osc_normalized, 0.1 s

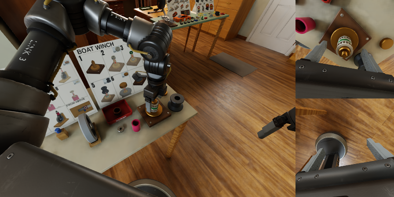R 392 -324 939, 0 0 -100, 0 -100 0, 110. L 477 105 862, 0 0 -100, 97 -24 0, 90. Base. Head 18 48. Camera 125 24 1289, 64 21 -74, 31 -95 0

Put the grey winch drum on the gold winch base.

[0.000, 0.000, 0.000, 0.000, 0.000, 0.000, -1.00, 0.000, 0.000, 0.062, 0.000, 0.000, 0.000, -0.63, 0.000, 0.000, 0.000, 0.000, 0.000]
